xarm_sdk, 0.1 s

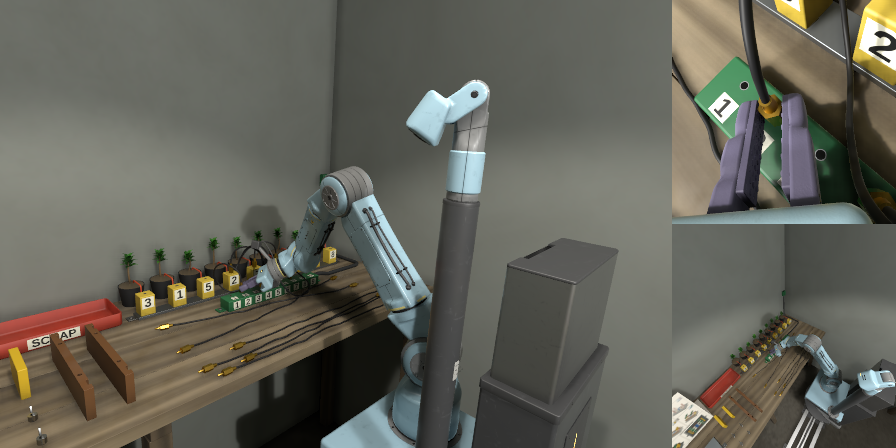R 615 124 53, 55 68 -48, 78 -63 -1, 13. Base. Camera -342 725 510, 68 -69 -23, -70 -71 5
arm.set_servo_cartesian([615.4, 123.7, 52.8, -179.3, -61.3, 50.5])
arm.set_gripper_position(153)
base.move(0.0, 0.0, 0.0)

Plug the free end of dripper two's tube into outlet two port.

arm.set_servo_cartesian([615.4, 124.3, 37.5, -179.5, -59.9, 50.7])
arm.set_gripper_position(2)
base.move(-0.1, -0.1, 0.0)
